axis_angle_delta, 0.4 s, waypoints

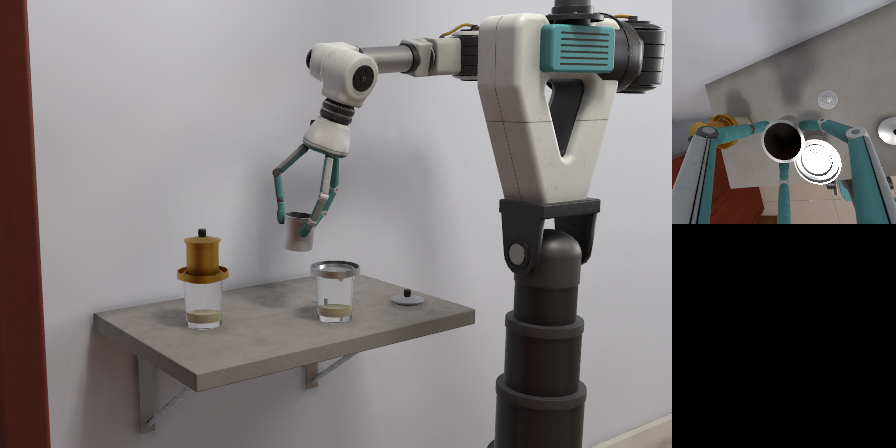R 417 205 166, 22 23 -95, -65 -69 -32, 52, tips 0 -31 199, 28 17 199, -29 17 199. Camera -896 1000 446, 82 -55 -18, -55 -83 1

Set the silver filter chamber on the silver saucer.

position: -7.1 -3.3 -0.7; rotation: -0.44 0.55 0.71 2.6; gripper: 3.7; thumb: 0.0 0.9 -0.2; index: -1.8 -0.8 -0.5; middle: 1.9 -0.9 -0.5
